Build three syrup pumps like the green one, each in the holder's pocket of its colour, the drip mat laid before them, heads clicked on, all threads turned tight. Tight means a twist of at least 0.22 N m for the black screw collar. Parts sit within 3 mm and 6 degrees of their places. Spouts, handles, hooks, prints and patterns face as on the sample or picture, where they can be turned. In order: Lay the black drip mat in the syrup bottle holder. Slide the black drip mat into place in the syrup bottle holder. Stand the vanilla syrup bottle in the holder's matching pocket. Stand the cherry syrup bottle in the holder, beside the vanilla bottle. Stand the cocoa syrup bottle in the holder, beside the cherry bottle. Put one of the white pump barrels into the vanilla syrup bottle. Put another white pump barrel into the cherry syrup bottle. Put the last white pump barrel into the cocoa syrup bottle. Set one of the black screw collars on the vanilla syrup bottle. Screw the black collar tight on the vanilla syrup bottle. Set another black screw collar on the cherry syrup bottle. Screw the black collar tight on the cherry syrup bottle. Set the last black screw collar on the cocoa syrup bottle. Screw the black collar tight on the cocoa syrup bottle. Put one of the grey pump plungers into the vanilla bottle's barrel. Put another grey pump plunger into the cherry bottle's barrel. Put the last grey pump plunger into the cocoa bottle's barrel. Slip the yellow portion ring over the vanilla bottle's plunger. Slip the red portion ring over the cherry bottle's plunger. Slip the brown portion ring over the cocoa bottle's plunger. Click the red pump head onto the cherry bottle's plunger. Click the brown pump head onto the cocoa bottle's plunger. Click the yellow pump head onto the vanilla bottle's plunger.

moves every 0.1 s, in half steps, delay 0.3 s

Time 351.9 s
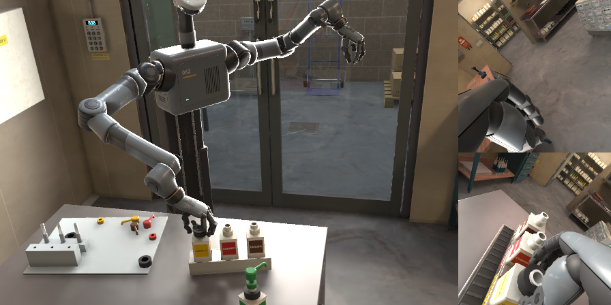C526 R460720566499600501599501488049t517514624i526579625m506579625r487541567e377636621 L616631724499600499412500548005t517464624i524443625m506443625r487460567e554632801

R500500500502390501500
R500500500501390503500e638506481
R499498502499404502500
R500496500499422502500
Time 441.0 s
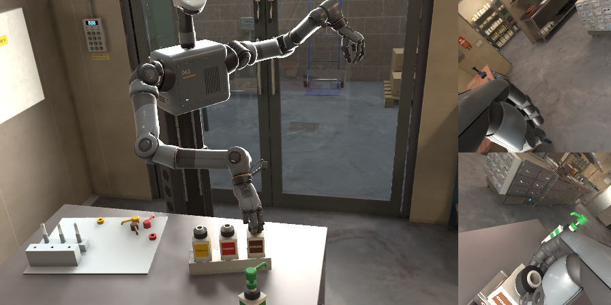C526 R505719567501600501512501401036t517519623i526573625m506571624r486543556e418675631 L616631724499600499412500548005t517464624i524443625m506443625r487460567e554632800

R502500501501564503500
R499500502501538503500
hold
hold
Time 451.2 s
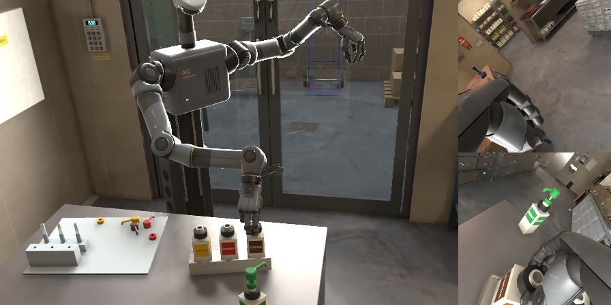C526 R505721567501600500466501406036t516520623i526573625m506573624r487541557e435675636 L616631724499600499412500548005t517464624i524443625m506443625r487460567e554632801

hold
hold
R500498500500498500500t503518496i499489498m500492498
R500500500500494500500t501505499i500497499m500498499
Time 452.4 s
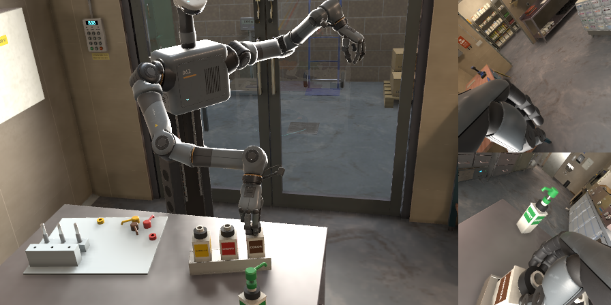C526 R505721567500600500481500402042t516517623i526576625m506576624r486542556e429675634 L616631724499600499412500548005t517464624i524443625m506443625r487460567e554632800

R499500502501394498500r500499505
R500498500501394498500r500500503
R499498497501398498500
R499496497503404499500
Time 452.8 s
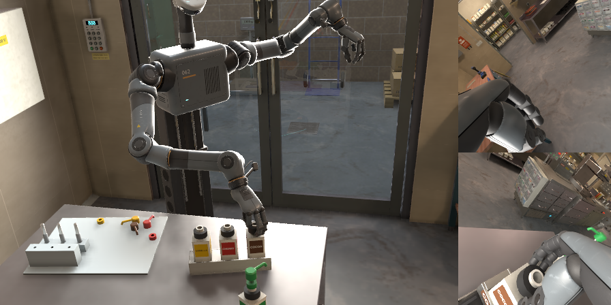C526 R504721567499600501556501417050t516513624i527579625m506580624r487540563e411673629 L616631724499600499412500548005t517464624i524443625m506443625r487460567e554632800

R499496497503406499500
R501496498503406499500
R504496502502418496500
R504496502502438496500
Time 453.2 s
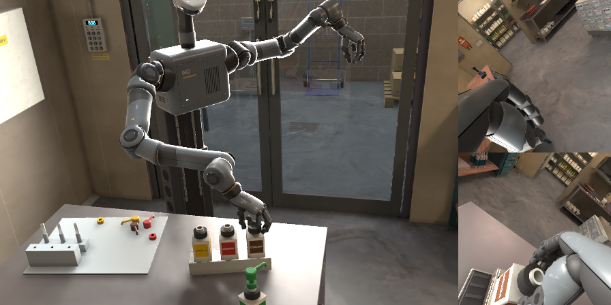C526 R504721567498600501597502477049t517514624i527579625m506579624r487540566e409663622 L616631724499600499412500548005t517464624i524443625m506443625r487460567e554632800

R501498503502464501500
hold
R497498501500498500500
hold
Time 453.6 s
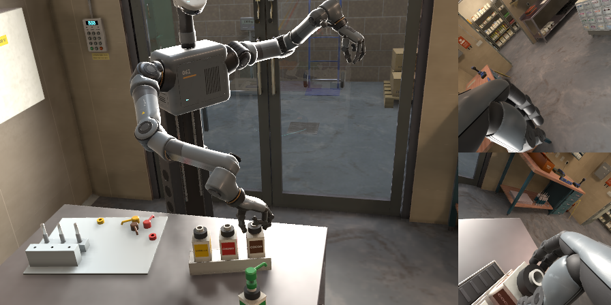C526 R504721567500600501594500535049t517514624i527580625m506579624r487540566e425656619 L616631724499600499412500548005t517464624i524443625m506443625r487460567e554632801

Rt500502500i500498500m500499500
R502502501t500505500i500495500m500496500
R504502502500502500500
R504502502500504500500t500505500i500495500m500496500
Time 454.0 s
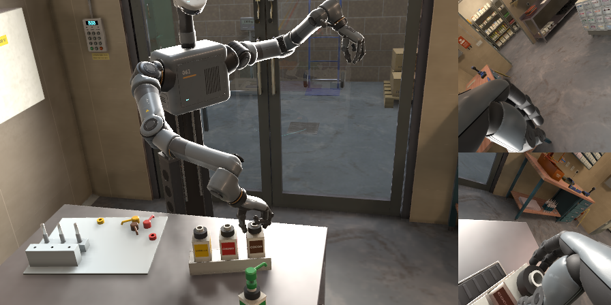C526 R504720567499600501591500541049t517514624i527580625m506579624r487540566e428654619 L616631724499600499412500548005t517464624i524443625m506443625r487460567e554632801

R502500501500506500500t500504500i499494500m500496500
R500500500500516500500t500499500i500499500m500496501
R498502499500528500500m500496501
R496502498499550502500t501508499i500495499m500498499
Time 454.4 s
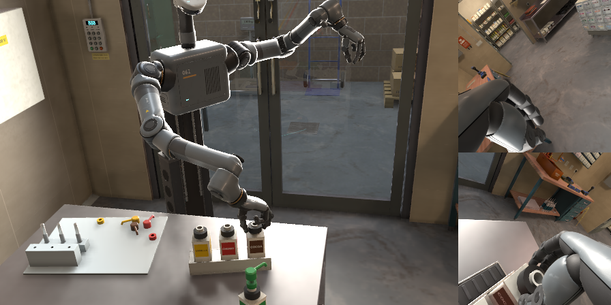C526 R505721567499600501592500539041t517518624i526575625m506575624r487540566e428655619 L616631724499600499412500548005t517464624i524443625m506443625r487460567e554632800

R498502499499576502500t502520496i499489498m500494497r500500497
R499502502500590500500t503529493i499485497m500489496e426544521
R499500502499594497500t503528493m500488496r500500497
R502500501498598499500t503528493i499484496m500487496r500500497
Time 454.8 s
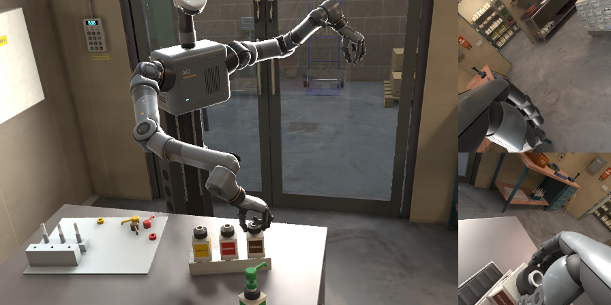C526 R505721567499600501598501519040t517517624i526574625m506573625r487540566e420658619 L616631724499600499412500548005t517464624i524443625m506443625r487460567e554632801

R502500501498598499500r500500497e500550537
R503500499498600499500r500500497
R503500499500602500500r500500497
R501500498499604502500
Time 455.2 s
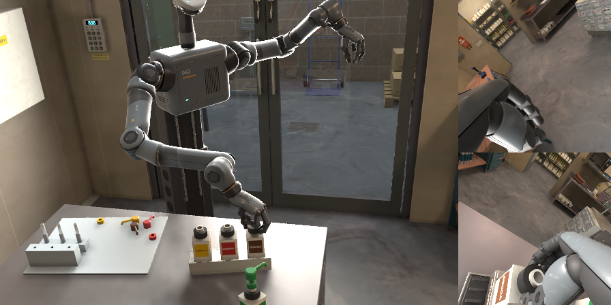C526 R504721567499600502587502452037t516520623i526573625m506573624r487540563e408667624 L616631724499600499412500548005t517464624i524443625m506443625r487460567e554632800

R501500498499606502500t505528492r500501498
R501500498497606503500e594500519
R501500498498606504500
R501500498498592504500r500501499
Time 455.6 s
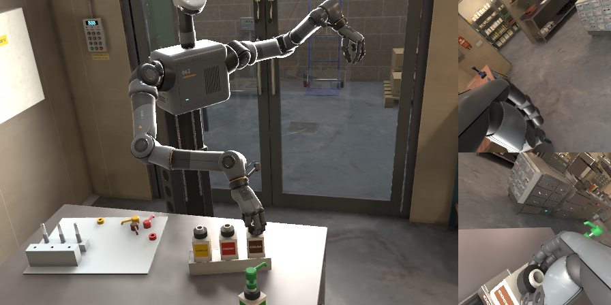C526 R505721567501600502531502405037t515519623i526572625m506573624r487540559e416676632 L616631724499600499412500548005t517464624i524443625m506443625r487460567e554632801

R500500500499574502500e579468507
R497500501499546502500
R497500501499520502500t504524494i499486497m500489497r500501499
Rt504520496i499489498m500491498
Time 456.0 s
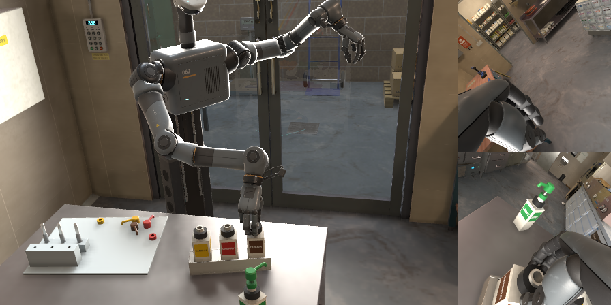C526 R505721567501600500459501409037t516519623i526572625m506573624r487541558e437674636 L616631724499600499412500548005t517464624i524443625m506443625r487460567e554632801

hold
Rm500491497
hold
Rt502514497i499492498m500494498
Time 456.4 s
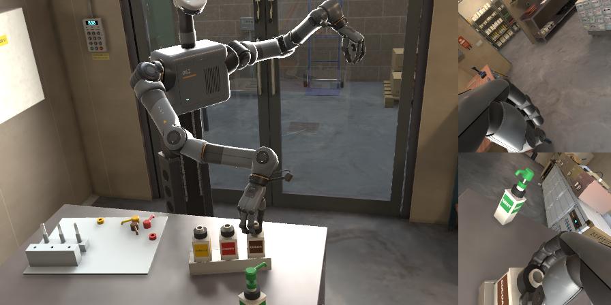C526 R505721567500600500441500420037t517519623i526573625m506573624r486543557e443671636 L616631724499600499412500548005t517464624i524443625m506443625r487460567e554632801

Rt500504500i500498500m500498500
R498500499500494500500t500499500i500501500m500501500
R500500500500482500500t500499500i500502500m500502500
R500500500500466500500t500499500i500502500m500502500
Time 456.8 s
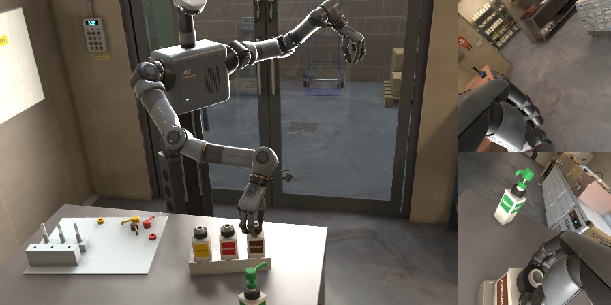C526 R505721567500600500441500419037t517519623i526573625m506572624r486543556e443671636 L616631724499600499412500548005t517464624i524443625m506443625r487460567e554632801

R500500500500434500500t500498500i500502500m500503500
R498500499500408500500t500495500i500505500m500505500r500499502e400522480
R497500501500396500500t500497500r500499505
R497500501503392499500i500503500r500499505
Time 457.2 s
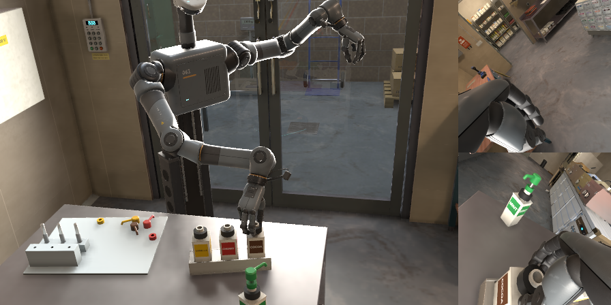C526 R505721567500600500452500412042t517517624i526575625m506575625r486543556e439673636 L616631724499600499412500548005t517464624i524443625m506443625r487460567e554632801

R499500502503392499500r500499505e415482475
R501498503501392498500r500499505
R501500503501394498500r500499505
R500498500502398496500t500501500
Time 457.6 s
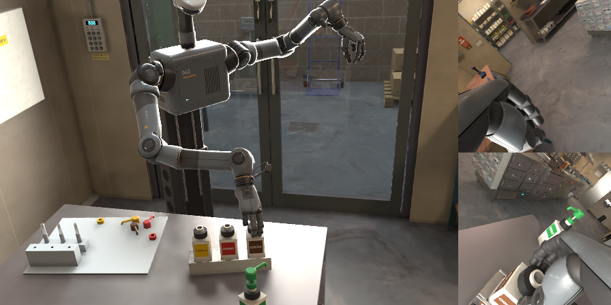C526 R505721567499600501523501403050t517513624i527580625m506579625r487542561e418675632 L616631724499600499412500548005t517464624i524443625m506443625r487460567e554632800

R499498497502404496500
R499498497501408498500
R501498498503408499500
R503496499503406499500
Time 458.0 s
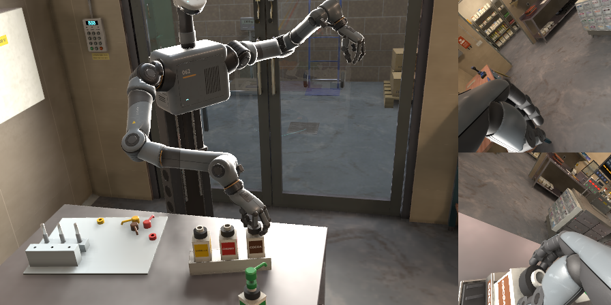C526 R505721567499600501585502447050t517513624i527580625m506579625r487540566e408667625 L616631724499600499412500548005t517464624i524443625m506443625r487460567e554632801

R504494502501418498500
R504494502501436498500
R501496503503462499500
hold
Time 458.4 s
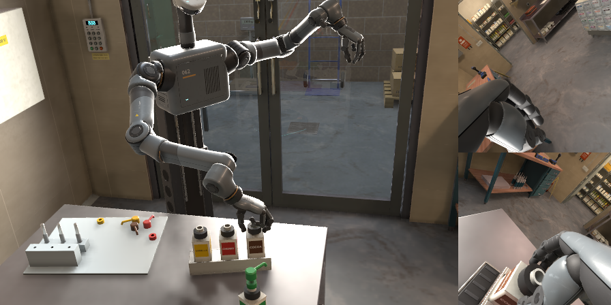C526 R504722567499600501599501512049t517514624i527580625m506579625r487540567e417658619 L616631724499600499412500548005t517464624i524443625m506443625r487460567e554632801

hold
hold
hold
hold
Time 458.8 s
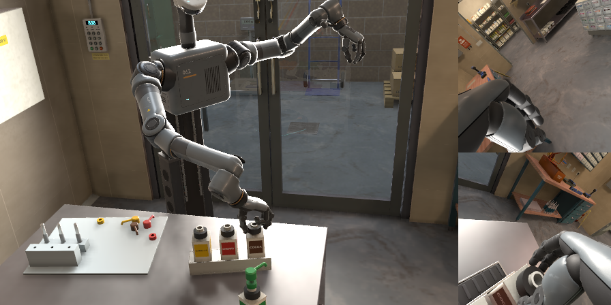C526 R505721567500600502591500543049t517514624i527580625m506579625r487540567e430654619 L617631724499600499412500548005t517464624i524443625m506443625r487460567e554632801

R502502496t500504500i500496500m500496500
R500502496t500505500i500495500m500495500
R499500497500504500500t500505500i499494500m500495500
R498500499500508500500t500504500i499494500m500495500
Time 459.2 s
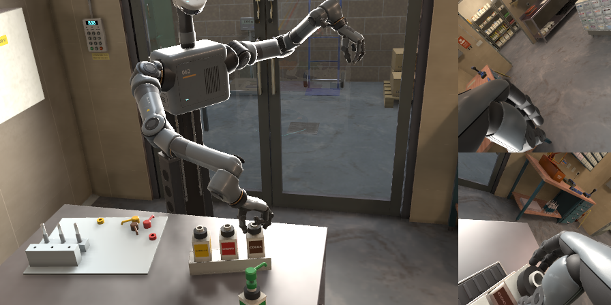C526 R504721567499600502591500542049t517514624i527580625m506579625r487540567e430654619 L616631724499600499412500548005t517464624i524443625m506443625r487460567e554632801

R498500499500516500500t500499500i500497500m500495500
R498500499499530502500t500504499i500497499m500498499
R498502499499556502500t501516497i499493498m500494498r500500498
R497502501500578500500t502527494i499489498m500491497r500500497
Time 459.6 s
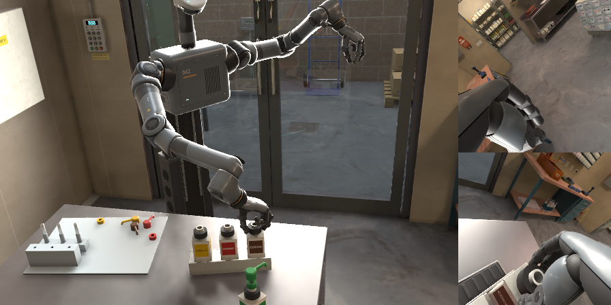C526 R505721567499600502592500540040t517518624i526574625m506574625r487540567e429654619 L616631724499600499412500548005t517464624i524443625m506443625r487460567e554632801

R498502504500590500500t503528493i499487497m500488496e422546522
R500500504498592499500t504528493i499486497m500486496r500500497
R501500503498592499500i499485497r500500497
R504500502498594499500
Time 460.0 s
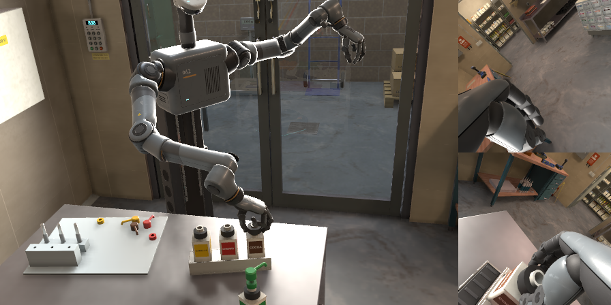C526 R504721566498600502600502502037t516519623i526573624m506573624r487541565e415659620 L616631724499600499412500548005t517464624i524443625m506443625r487460567e554632801

R504502500500598500500r500500497
R503500499500604500500
R501500498497606501500
R500500500497608501500r500501497
